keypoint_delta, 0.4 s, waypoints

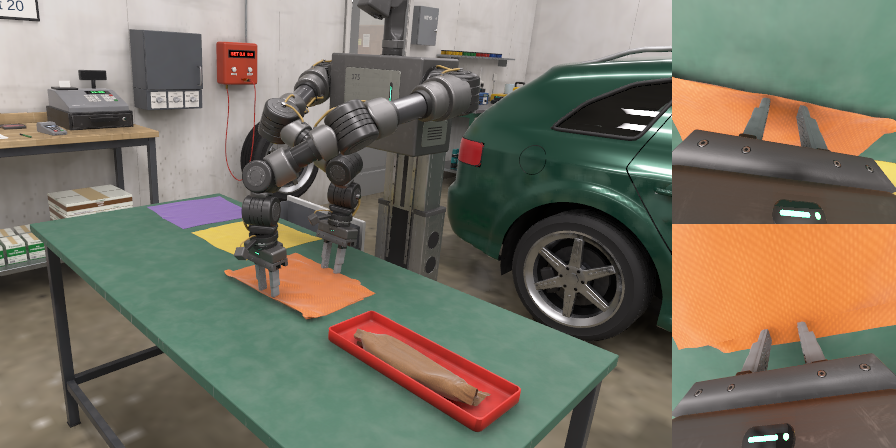R 15 569 1352, -12 98 -12, -71 0 70, 38. L -140 567 1192, 8 99 8, -72 0 70, 39. Base. Camera 1389, 2 31 95, 100 -5 0

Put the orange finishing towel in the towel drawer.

R501507500506500494495500505 L501508500503500497497500503 B500500500
